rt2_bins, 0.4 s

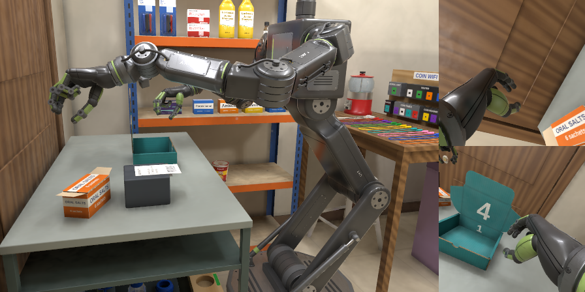R 474 -182 148, 39 32 -86, 91 1 41, 33, tips 15 23 124, 23 70 125, 6 71 125, -10 40 67, -21 39 60. L 741 267 233, 54 25 -81, -81 42 -41, 33, tips 15 -22 124, 24 -71 125, 6 -71 125, -10 -40 67, -21 -39 60. Base. Camera 593 1127 372, -24 -94 -26, -97 24 2

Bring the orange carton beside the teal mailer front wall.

0 128 128 128 128 128 128 166 128 128 128 128 128 128 128 128 128 128 128 128 128 128 128 108 141 75 109 175 134 166 128 128 128 128 128 128 128 128 128 128 128 128 128 128 128 128 128 128
